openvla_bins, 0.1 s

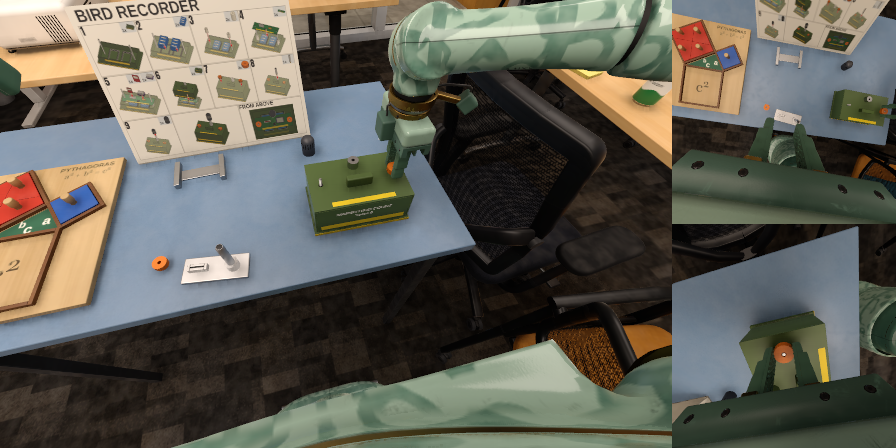R 112 -111 514, 0 54 84, 21 82 -53, 25. L -269 -108 196, -6 23 97, 98 -15 9, 29. Base. Camera 470, 0 -54 -84

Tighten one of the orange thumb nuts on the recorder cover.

128 128 128 128 151 164 31 128 128 128 128 128 128 66 128 128 128
